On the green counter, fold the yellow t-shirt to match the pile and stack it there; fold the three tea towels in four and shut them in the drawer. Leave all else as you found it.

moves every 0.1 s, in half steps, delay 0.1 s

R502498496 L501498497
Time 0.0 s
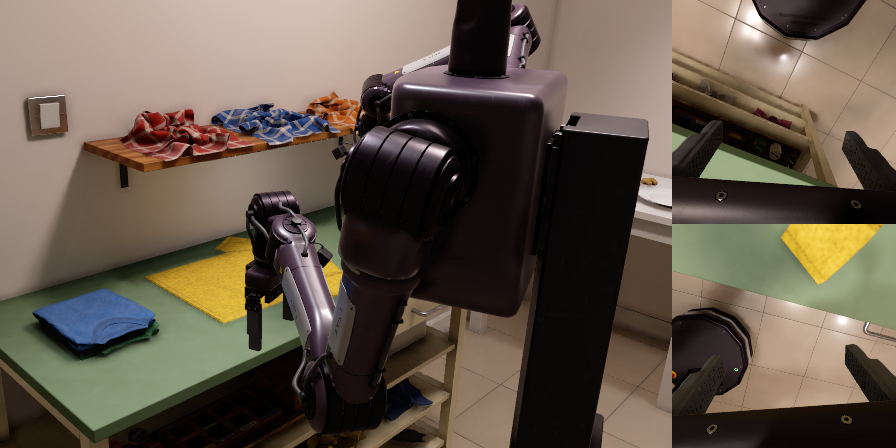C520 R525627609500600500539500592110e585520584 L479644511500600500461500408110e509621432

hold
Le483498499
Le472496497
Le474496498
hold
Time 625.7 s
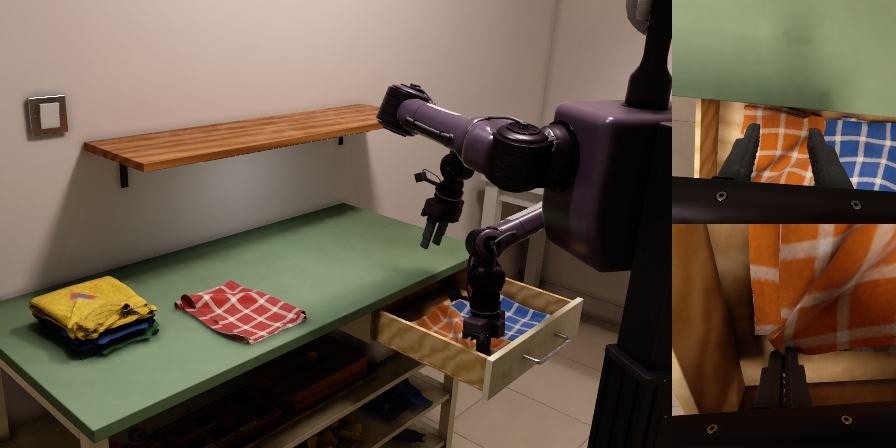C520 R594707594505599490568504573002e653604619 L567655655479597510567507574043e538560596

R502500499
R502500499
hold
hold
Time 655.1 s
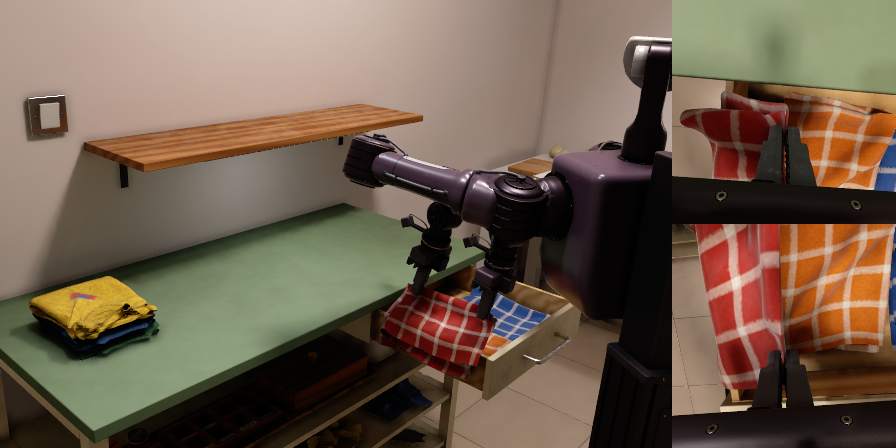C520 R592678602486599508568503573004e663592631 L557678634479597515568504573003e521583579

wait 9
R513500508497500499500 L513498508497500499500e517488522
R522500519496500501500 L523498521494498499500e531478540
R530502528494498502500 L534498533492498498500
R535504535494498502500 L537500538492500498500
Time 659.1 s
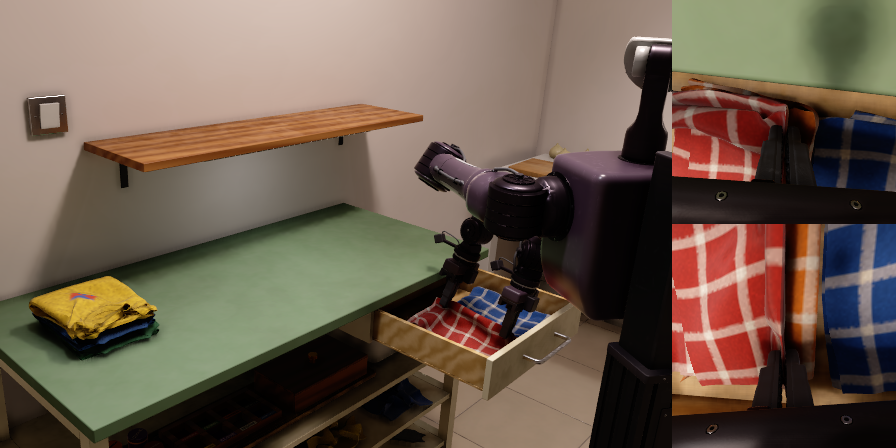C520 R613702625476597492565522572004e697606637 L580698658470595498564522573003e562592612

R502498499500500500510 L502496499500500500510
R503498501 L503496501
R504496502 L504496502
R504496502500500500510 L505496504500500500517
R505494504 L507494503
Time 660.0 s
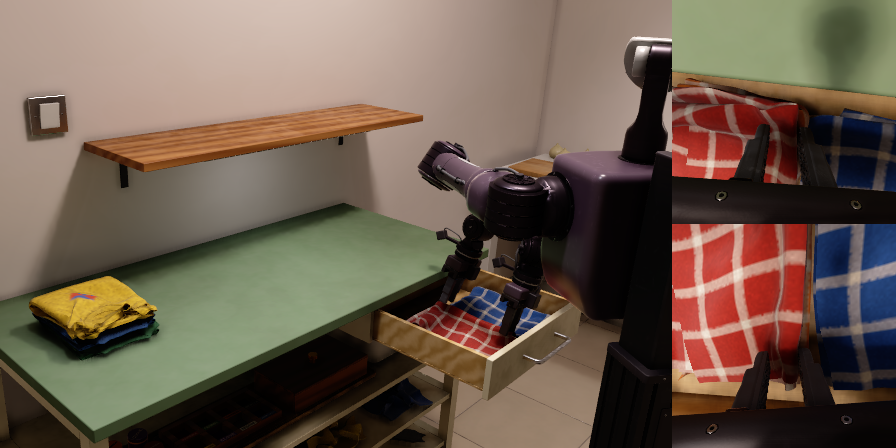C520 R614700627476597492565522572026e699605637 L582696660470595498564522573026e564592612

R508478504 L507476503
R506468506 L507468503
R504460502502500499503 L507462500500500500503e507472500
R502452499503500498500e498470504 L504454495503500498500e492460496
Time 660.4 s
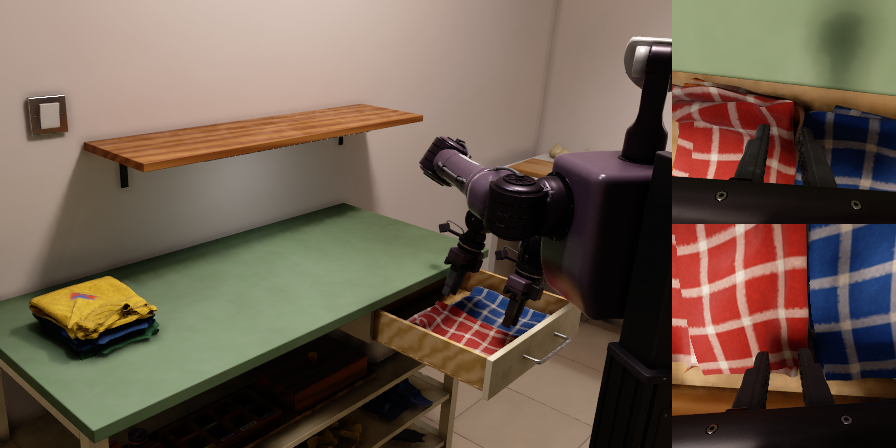C520 R616695628476597492565522572026e701602637 L584691662470595498564522573026e564590612

R500446493507500496504e488462503 L498448489507502496504e471452485
R495442489509500492500 L491444482509502492500e454452478
R493440486509500492500 L485442477509500492500e451456473
R490440481507502493500 L480440473507500493500e455446468
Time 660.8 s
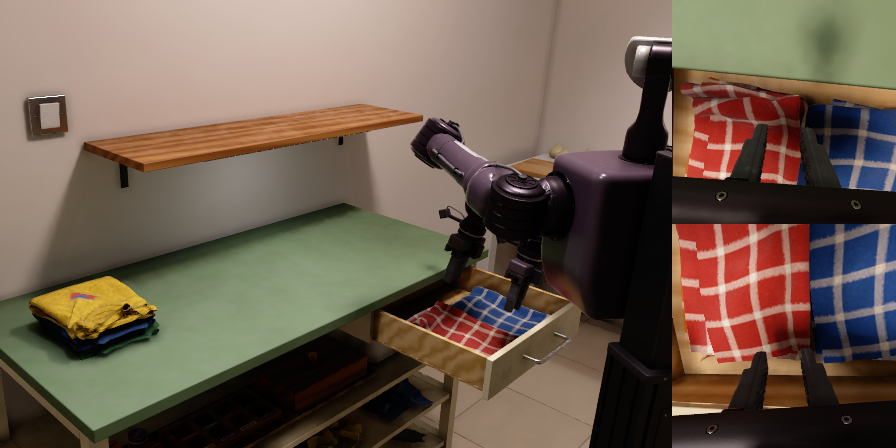C520 R615683626480598497566516573030e699595638 L583679659474597503566515574030e558579609

R489444476508502495500 L475442466507502496500e456446462
R492452477508500495500 L475452466507500496500e453462461
R493464478508500495503 L481464472507500496500
R495480489 L490480485
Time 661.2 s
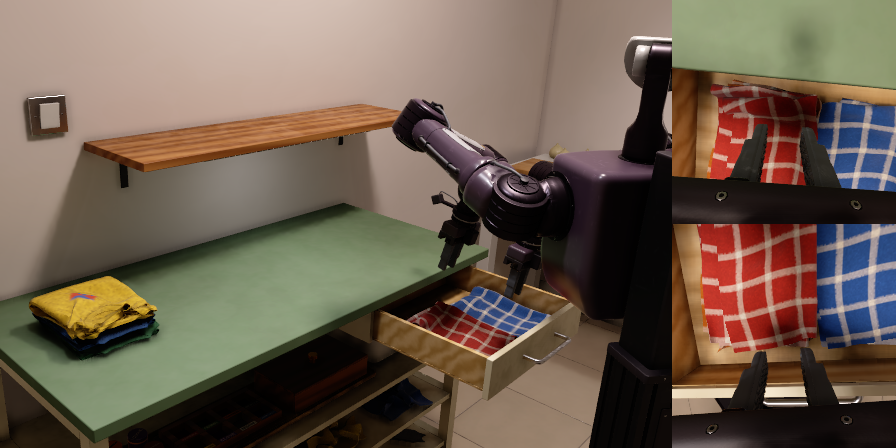C520 R613671622484599503567508574030e693587638 L577668652478597509567508574030e547568600

hold
L502500499500500500500
hold
hold
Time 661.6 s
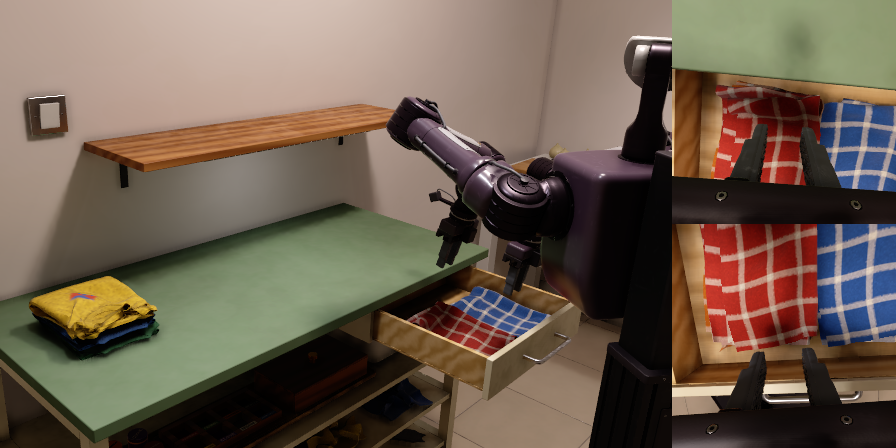C520 R613670621485599504567507574033e691585638 L576667651479597510567507574030e544567598

hold
hold
R515502490502500499493 L496498493500500500503
R530504480503500501486e516492499 L490498485500500500505
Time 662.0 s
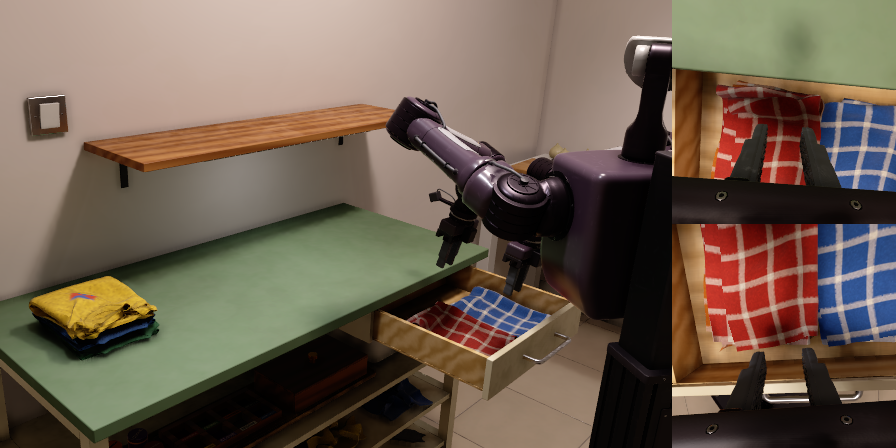C520 R613670621485599505567507574033e691585638 L576667651479597510567507574030e544567598

R547508469503500501500e525492498 L482498473
R560510460504500499479 L475500462500500500508
R565514457 L466500453
R565518457503500498496 L460500447
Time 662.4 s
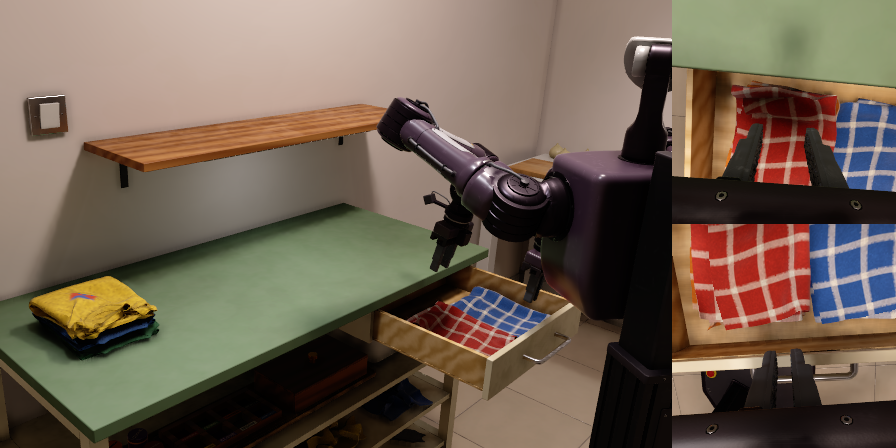C520 R624672614485599507567505574012e697584638 L571667645479597510567507574038e539567594

R563526458 L456502440
R562532459503500498494 L453502435498500501505e456500448
R555540464502502496500 L451500436e457500442
R545548470502502496500 L454500437
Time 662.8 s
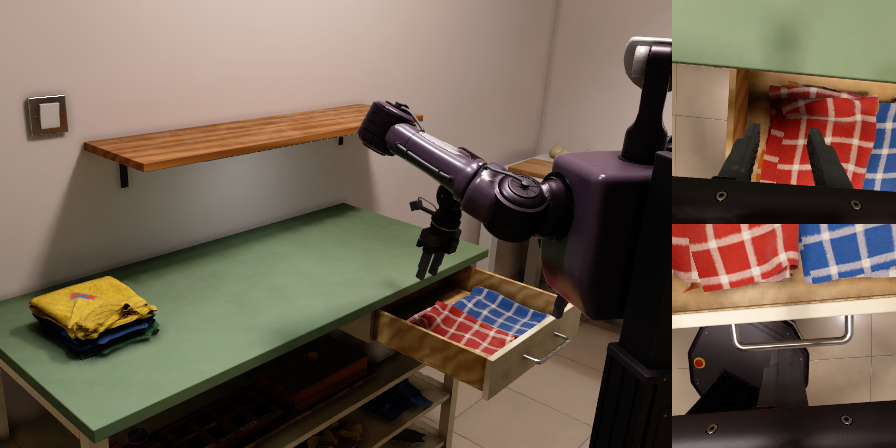C520 R637679605487599510568502574000e703588638 L561667632479597510567507574043e528567582

R531558477503500498500e498534501 L456502440500500500500
R519566485 L458502444500500500505
R513572491 L464500452
R510572493 L471500459
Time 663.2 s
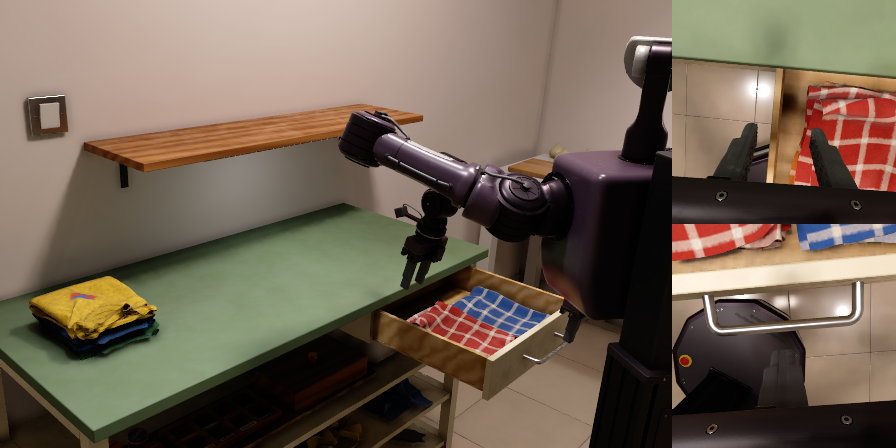C520 R643693601488599511568500573000e704596638 L551668619479597510567506574048e519569567

R508556495 L480498470
R507540496 L490500481
R503520498 L496498491
L499498496500500500503
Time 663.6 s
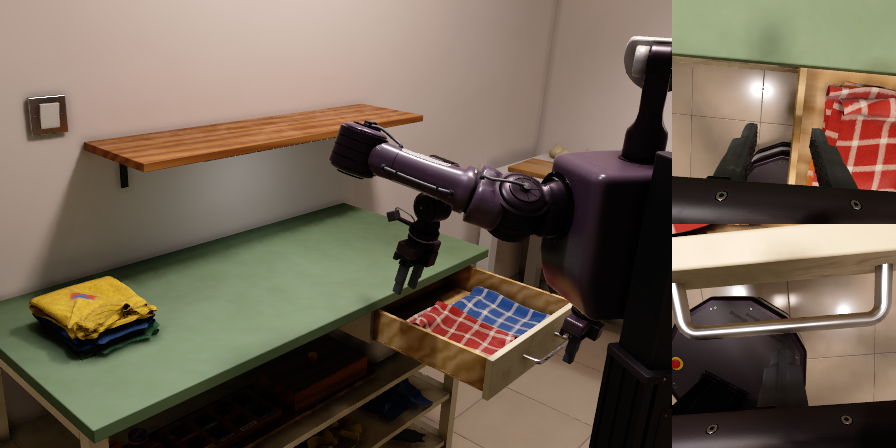C520 R645704600489599511568500573000e705605637 L547668614479597510567507574048e515573558

L502498499
hold
hold
hold
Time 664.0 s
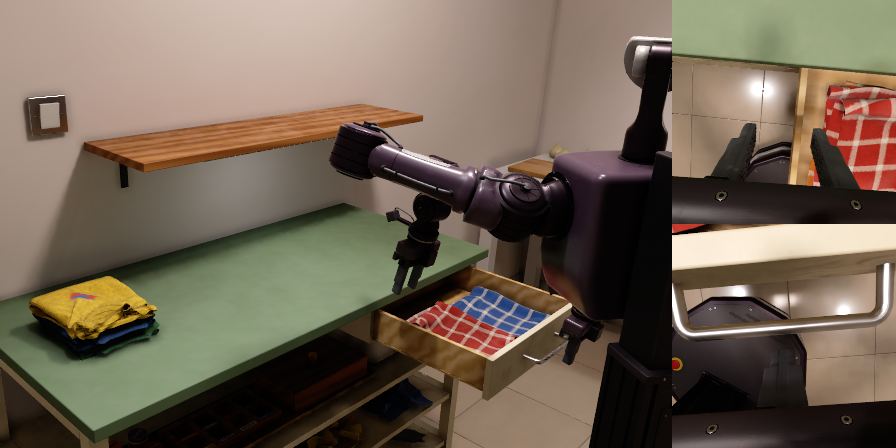C520 R645704600488599511568500573000e705605636 L547668614479597510567506574051e514573558

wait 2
R497500502
R493500507
R489498509e492492503
R489498512e492490503
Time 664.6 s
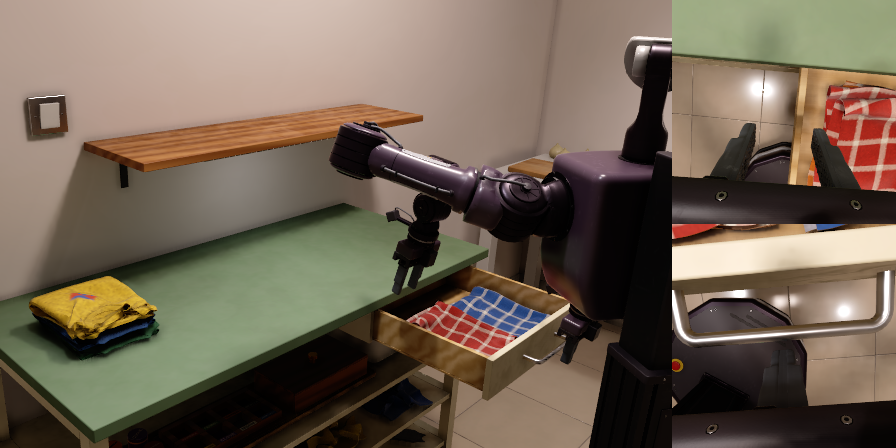C520 R643704602488599511568500573000e705605637 L547668614479597510567506574051e514573558

R489500512
R488500510
R488498510
R484498513501500502500
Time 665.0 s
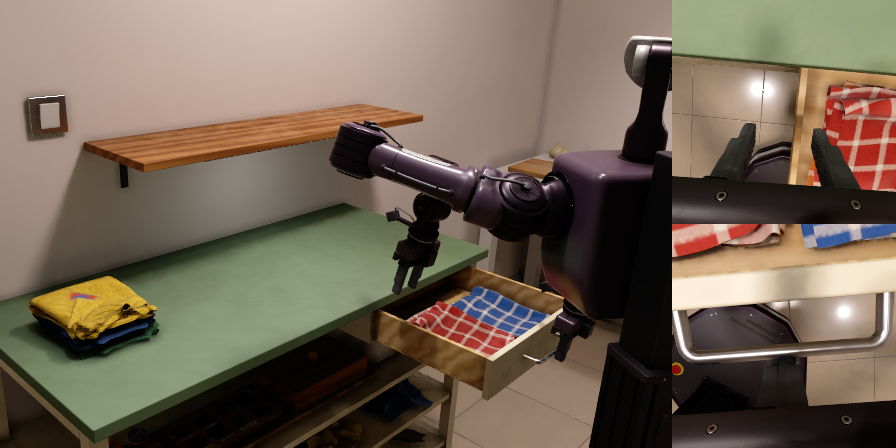C520 R641704604489599511568500573000e703604637 L547668614479597510567506574051e514573558

R479498519502500503500
R475498524
R472498526503500505500
R470498527
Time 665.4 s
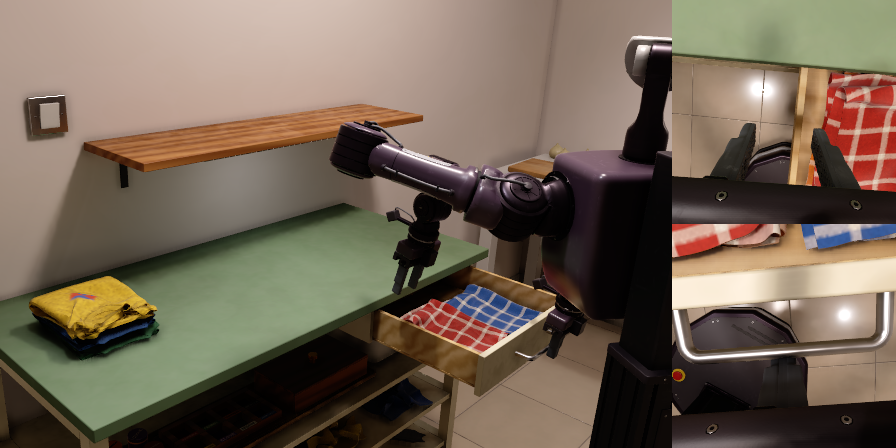C520 R636704608488599511568500574000e702604637 L547668614479597510567506574051e515573558

R470498527504500502500
R468498528505500504500
R468498528e485494503
R468498531503502505500e484494501
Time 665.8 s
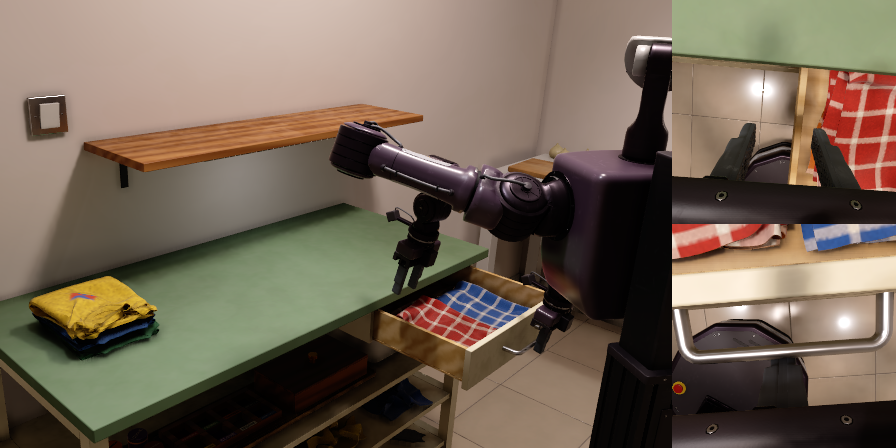C520 R630705614486598514568500574000e699604637 L547668614479597510567507574051e515573558

R466498532
R466498532503500505500
R466498532
R466498532505500504500
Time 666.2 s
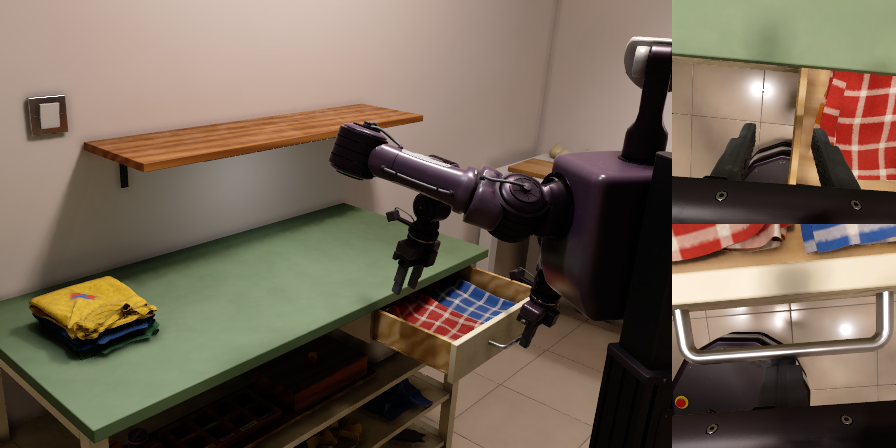C520 R623705620483597515568500574000e696604638 L547668614479597510567506574051e514573558

R466498532
R466496532503500505500
R464496533503500505500e480496499
R464496533505500504500e476494499
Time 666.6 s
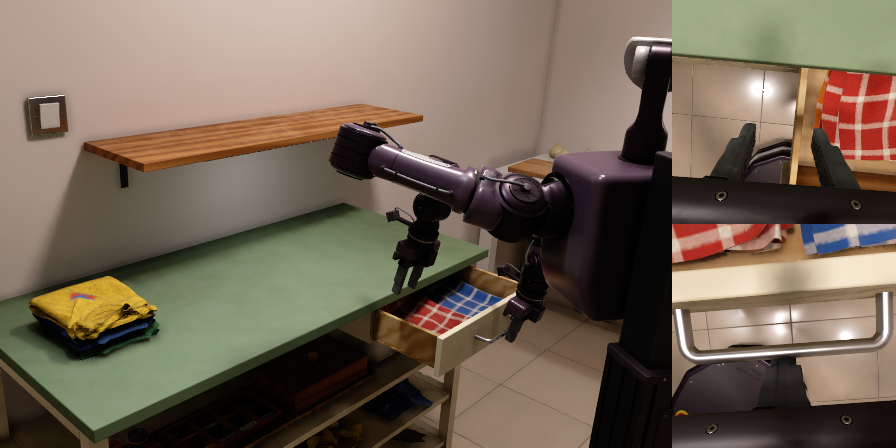C520 R616705627481597517568500574000e692604637 L547668614479597510567506574051e514573558

R466496532505500504500
R466496532503502505500
R466496532503502505500
R468496531
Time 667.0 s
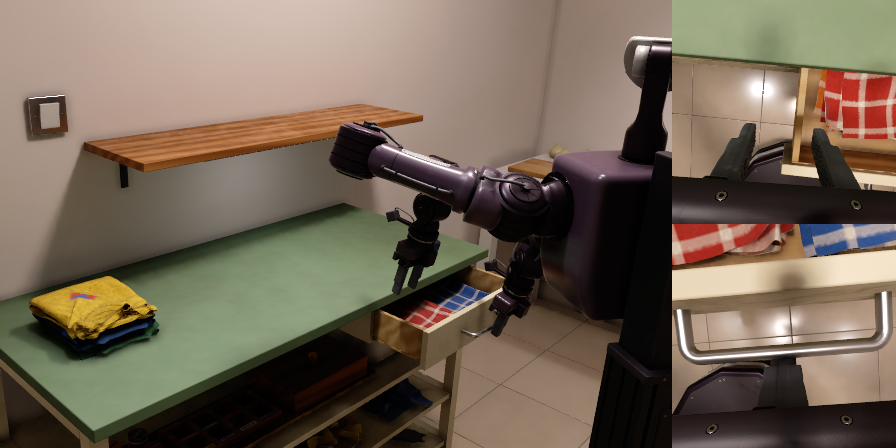C520 R608705634479596519568500573000e688604637 L547668614479597510567506574051e514573558

R466496532503500505500
R464496533
R466496532505500504500
R466496532505500504500e473496496
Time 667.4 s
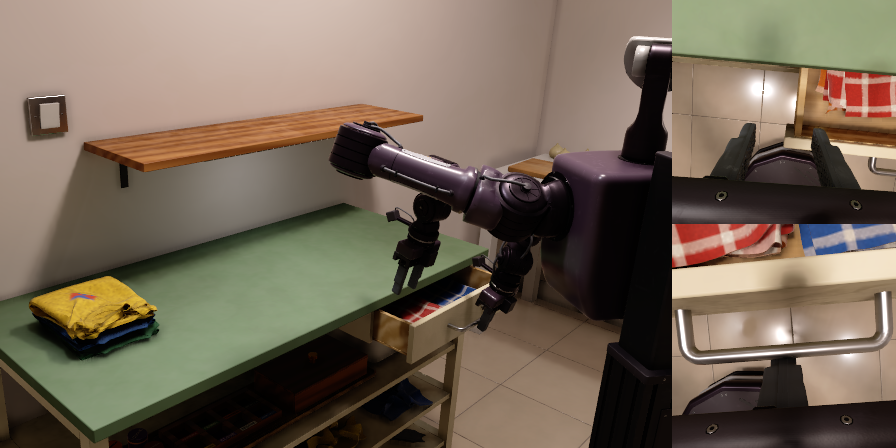C520 R601705641478595521568500573000e683605636 L547668614479597510567506574051e514573558

R466496532
R468496531503500505500
R469496530
R470496527505500504500
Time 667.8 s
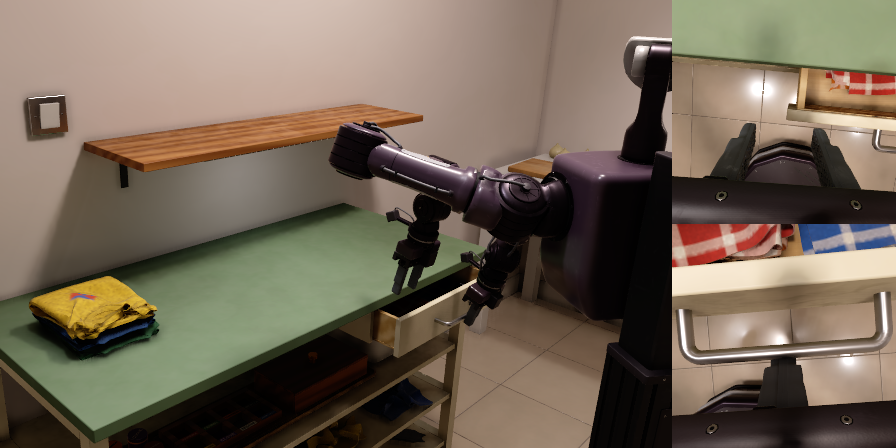C520 R594705647475594523568500574000e678605635 L547668614479597510567506574051e514573558

R472496526
R475496524502500503500
R477496520502500503500
R479496519502500503500
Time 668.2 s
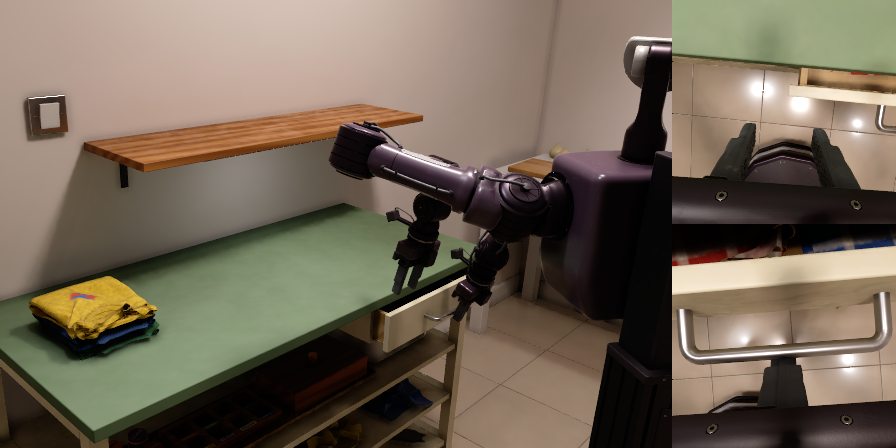C520 R588705653474593524568500574000e673606634 L547668614479597510567506574051e514573558

R482496517502500503500
R484496515502500503500
R487496513
R489496509502500503500
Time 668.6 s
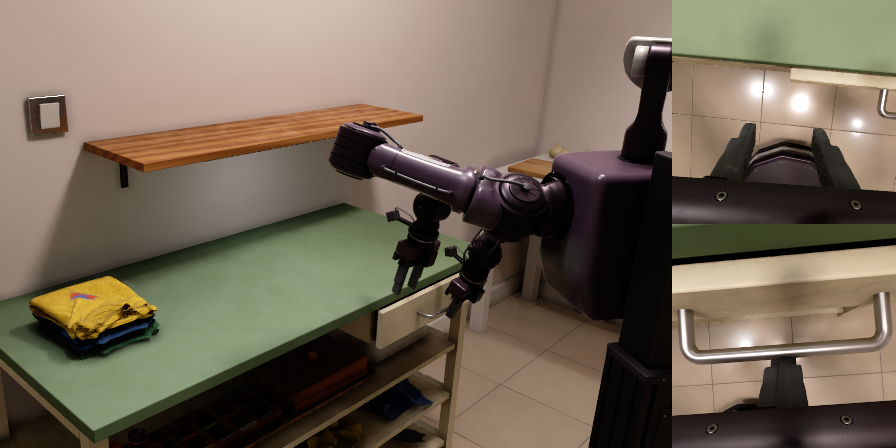C520 R584705657472593525568500574000e670607633 L547668614479597510567506574051e514573558

hold
hold
hold
R498496501
R496496505
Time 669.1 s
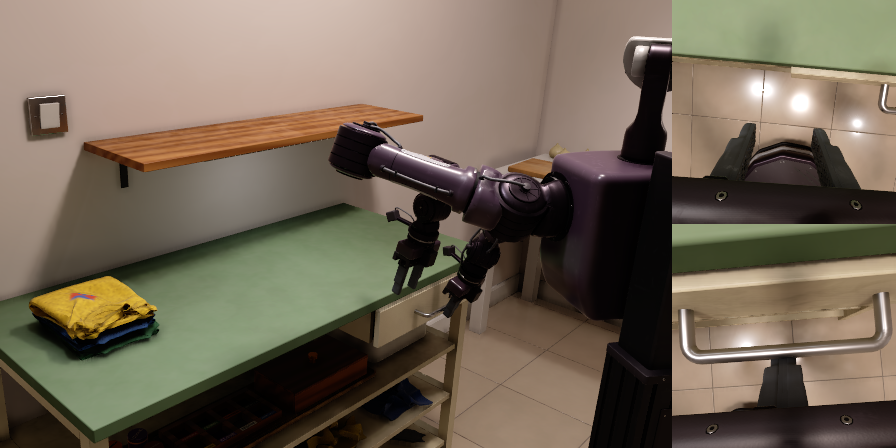C520 R583705658472592526568500574000e669607632 L547668614479597510567506574051e514573558

R494496506e485496495
R494496506
R494496506503500501500
R494496506
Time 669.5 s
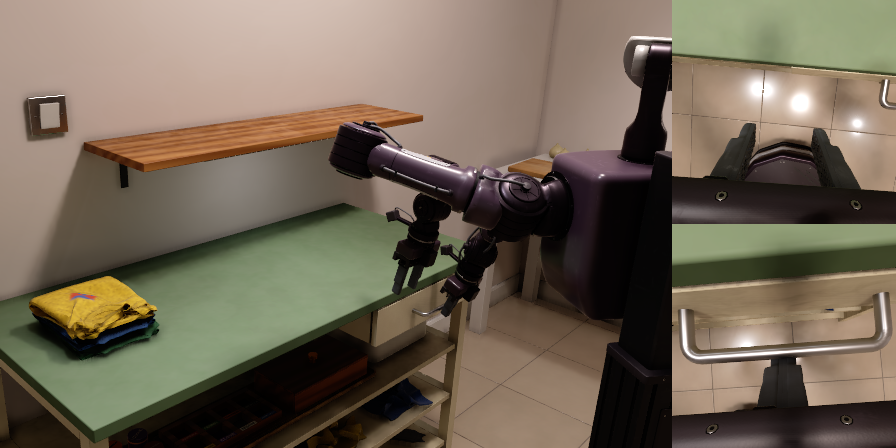C520 R581705659472592526568500574000e668607632 L547668614479597510567506574051e514573558

hold
R495496503
hold
hold
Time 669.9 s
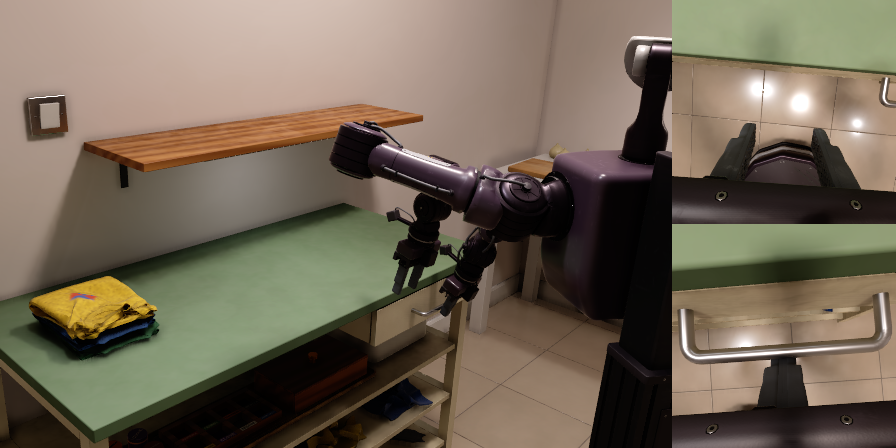C520 R581705659472592526568500574000e667607631 L547668614479597510567506574051e515573558

hold
R505494497501502502510 L502500499500500500507
R514490488 L505500497500500500514
R528486474499500498500 L509500496
R538484468499498498530 L514502496500500500522
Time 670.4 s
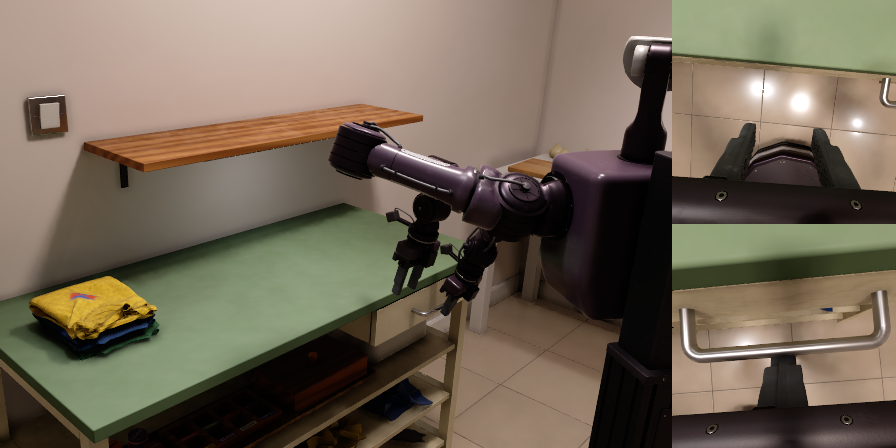C520 R581704658472592527568500573000e668606632 L547668614480597510567506574051e515573558

R538480468496500498500 L518504495
R538476470494500494527 L519504497500500500514
R538466470494500494500e521472510 L519506497
R539460472494500494526 L520508494502500499507
